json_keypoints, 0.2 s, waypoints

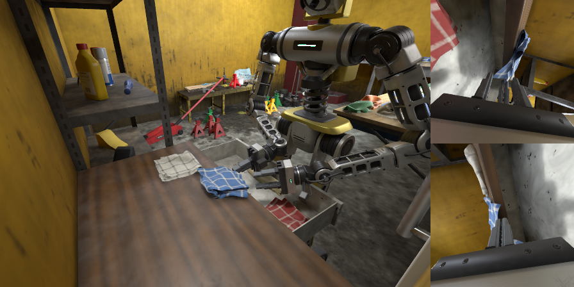R 415 7 820, 96 -11 -24, -24 2 -97, 2. L 387 98 818, 76 -61 -24, 19 -15 97, 40. Base. Camera 809 517 1269, -45 -76 -46, -85 52 -2
{"right": {"points": [298.8, 19.4, 848.5, 417.2, 6.4, 830.3, 411.9, 6.9, 808.9]}, "left": {"points": [296.1, 171.3, 846.9, 392.5, 93.8, 847.5, 381.0, 102.6, 788.8]}, "base": [0.0, 0.0, 0.000]}

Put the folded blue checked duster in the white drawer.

{"right": {"points": [298.9, 18.6, 848.5, 417.7, 6.4, 831.6, 411.7, 6.9, 807.4]}, "left": {"points": [316.7, 158.1, 837.7, 414.1, 80.8, 840.6, 401.5, 90.3, 777.0]}, "base": [-0.9, 0.0, 0.000]}
